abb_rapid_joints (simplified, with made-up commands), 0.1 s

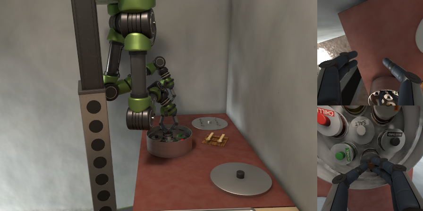R joints -64 -13 115 -39 -99 -103, 262 11 867, -5 -3 -100, -93 36 4, 6, tips 0 -12 144, 12 11 146, -12 11 146. L joints 12 -23 140 21 -95 139, 313 249 964, -14 11 -98, 81 -56 -18, 58, tips 0 38 145, 12 -37 147, -12 -37 147. Torso joints 691. Base. Camera -135 -1310 1448, 24 92 -30, 96 -26 -3
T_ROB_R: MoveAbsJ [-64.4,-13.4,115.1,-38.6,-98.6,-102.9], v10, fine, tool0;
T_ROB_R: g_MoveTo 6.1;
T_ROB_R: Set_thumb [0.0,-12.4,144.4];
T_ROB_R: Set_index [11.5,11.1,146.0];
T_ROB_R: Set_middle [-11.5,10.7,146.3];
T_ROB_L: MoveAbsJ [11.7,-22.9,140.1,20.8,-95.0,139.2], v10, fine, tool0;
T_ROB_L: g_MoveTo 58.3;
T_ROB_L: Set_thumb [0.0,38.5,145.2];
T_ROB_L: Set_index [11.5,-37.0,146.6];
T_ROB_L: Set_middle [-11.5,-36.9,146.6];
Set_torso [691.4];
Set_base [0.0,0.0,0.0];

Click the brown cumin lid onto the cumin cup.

T_ROB_R: MoveAbsJ [-64.3,-13.5,112.9,-38.4,-96.5,-101.3], v100, fine, tool0;
T_ROB_R: g_MoveTo 0.0;
T_ROB_R: Set_thumb [0.0,0.4,139.3];
T_ROB_R: Set_index [11.5,2.0,142.1];
T_ROB_R: Set_middle [-11.5,-1.2,141.4];
T_ROB_L: g_MoveTo 58.9;
T_ROB_L: Set_thumb [0.0,38.7,145.2];
T_ROB_L: Set_index [11.5,-36.7,146.7];
T_ROB_L: Set_middle [-11.5,-37.3,146.6];
Set_base [-0.1,-0.1,0.0];
